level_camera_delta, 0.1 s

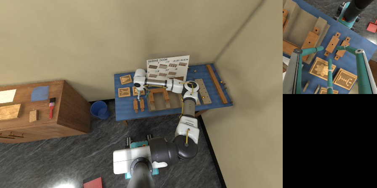R 4 1042 463, 6 98 -19, -99 4 -11, 53, tips 0 -33 200, 28 16 200, -28 17 199. Base. Camera 1156, 0 90 43, 100 0 0

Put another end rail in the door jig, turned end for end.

R474502498499459509501t500500500i501501500m500500500 B500500500
